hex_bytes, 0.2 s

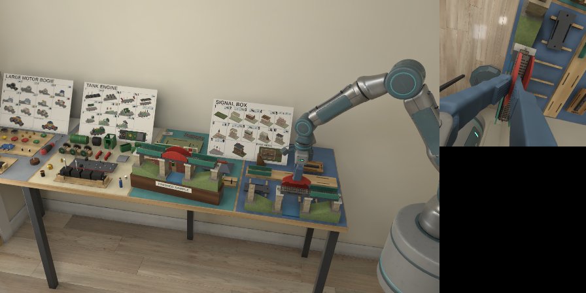R 361 911 1287, 1 100 0, 17 0 98, 3. Base. Camera 1102, 3 52 86, 100 -5 0

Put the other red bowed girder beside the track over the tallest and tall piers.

80A7AF91A800800800FFF800800800
